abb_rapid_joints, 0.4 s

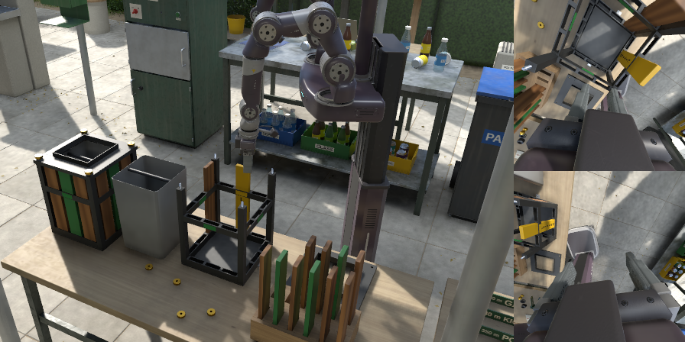R joints 22 7 21 130 0 23 -22, 301 -284 618, 0 0 -100, 0 -100 0, 94. L joints -2 24 64 88 6 3 -9, 341 178 418, 1 -1 -100, -9 -100 1, 37. Torso joints 972. Base. Camera 347 1718 1323, -2 -86 -51, -100 1 2
T_ROB_R: MoveAbsJ [21.7,6.6,20.7,130.0,0.2,22.7,-21.9], vmax, fine, tool0;
T_ROB_R: g_MoveTo 94.0;
T_ROB_L: MoveAbsJ [-2.0,24.4,64.1,87.7,6.1,3.3,-9.4], vmax, fine, tool0;
T_ROB_L: g_MoveTo 37.3;
Set_torso [971.9];
Set_base [0.0,0.0,0.0];

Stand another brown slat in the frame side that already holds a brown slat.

T_ROB_R: MoveAbsJ [21.6,7.1,19.7,130.6,0.0,22.7,-21.6], vmax, fine, tool0;
T_ROB_L: MoveAbsJ [17.8,22.9,66.1,86.2,1.5,4.5,-7.4], vmax, fine, tool0;
